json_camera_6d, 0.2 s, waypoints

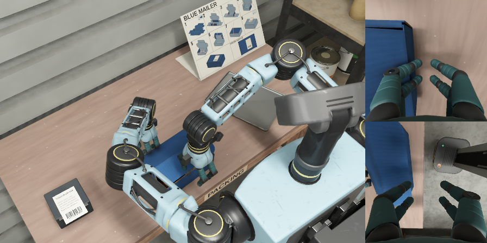R 43 153 1129, -1 63 78, 64 60 -48, 54, tips 19 -35 131, 19 35 131, -19 35 131, -19 -35 131. L -135 88 1364, -5 59 80, -64 -63 43, 15, tips 19 16 131, 19 -15 131, -19 -15 130, -19 16 131. Base. Camera 1193, 0 -63 -78
{"right": {"position": [0.043, 0.153, 1.129], "rotation": [0.765, -0.498, 0.408, 0.644, 0.598, -0.477], "gripper": 0.054, "thumb": [0.019, -0.035, 0.131], "index": [0.019, 0.035, 0.131], "middle": [-0.019, 0.035, 0.131], "ring": [-0.019, -0.035, 0.131]}, "left": {"position": [-0.135, 0.088, 1.364], "rotation": [-0.764, 0.498, -0.411, -0.644, -0.634, 0.428], "gripper": 0.015, "thumb": [0.019, 0.016, 0.131], "index": [0.019, -0.015, 0.131], "middle": [-0.019, -0.015, 0.130], "ring": [-0.019, 0.016, 0.131]}, "base": [0.000, 0.000, 0.000]}

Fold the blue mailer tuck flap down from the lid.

{"right": {"position": [0.042, 0.151, 1.129], "rotation": [0.765, -0.498, 0.408, 0.644, 0.597, -0.479], "gripper": 0.055, "thumb": [0.019, -0.035, 0.131], "index": [0.019, 0.035, 0.132], "middle": [-0.019, 0.035, 0.131], "ring": [-0.019, -0.035, 0.132]}, "left": {"position": [-0.135, 0.090, 1.365], "rotation": [-0.765, 0.496, -0.412, -0.642, -0.637, 0.426], "gripper": 0.019, "thumb": [0.019, 0.016, 0.130], "index": [0.019, -0.019, 0.132], "middle": [-0.019, -0.020, 0.132], "ring": [-0.019, 0.016, 0.131]}, "base": [0.000, 0.000, 0.000]}
